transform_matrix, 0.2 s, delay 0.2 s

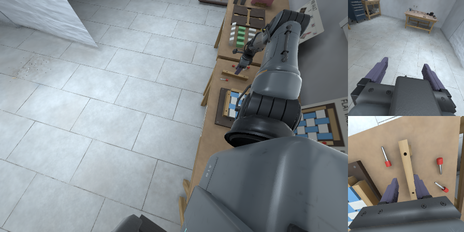R 58 -858 80, 0 0 -100, 12 -99 0, 42. L 566 425 493, 88 31 -35, 32 -95 -2, 94. Base. Head -62 69. Camera 186 -50 790, 17 -32 -93, -88 -47 0
right matrix: 0.993 0.116 -0.005 0.058 0.116 -0.993 0.002 -0.858 -0.005 -0.002 -1.000 0.080; gripper: 0.042
left matrix: 0.338 0.322 0.884 0.566 0.096 -0.946 0.308 0.425 0.936 -0.019 -0.351 0.493; gripper: 0.094
base: 0.000 0.000 0.000
head: -1.083 1.200

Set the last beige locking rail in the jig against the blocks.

right matrix: 0.992 0.128 0.002 0.059 0.128 -0.992 -0.001 -0.867 0.001 0.001 -1.000 0.070
left matrix: 0.337 0.323 0.884 0.566 0.096 -0.946 0.309 0.425 0.937 -0.020 -0.350 0.493
